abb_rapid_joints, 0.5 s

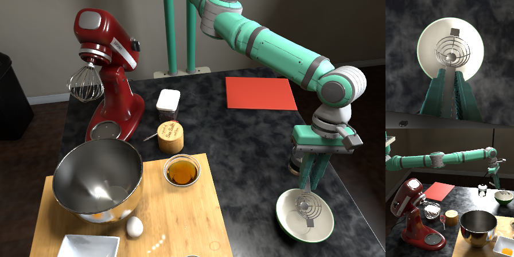R joints 7 99 -101 38 -87 79 45, 916 135 135, 26 -6 -96, -22 -97 0, 17. Camera 1202 -225 748, -65 12 -75, 18 98 1
MoveAbsJ [6.7,98.6,-100.6,38.0,-87.2,78.9,44.5], vmax, fine, tool0;
g_MoveTo 17.0;

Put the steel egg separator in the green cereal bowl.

MoveAbsJ [5.3,97.5,-100.6,35.0,-87.1,78.7,41.9], vmax, fine, tool0;
g_MoveTo 9.2;
